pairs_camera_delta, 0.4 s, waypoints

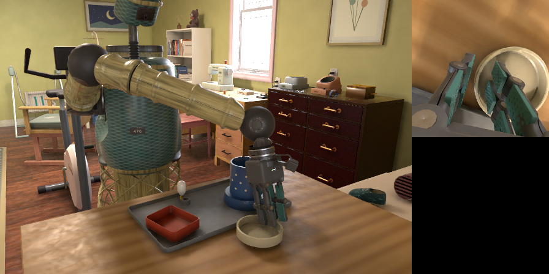R 164 195 794, 17 98 6, -76 17 -63, 28. Camera 443, 0 -96 -27

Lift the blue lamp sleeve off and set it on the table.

position x=-3 y=-59 z=-7 rotation rx=-0.7 ry=+0.2 rz=-0.7 grip=+40
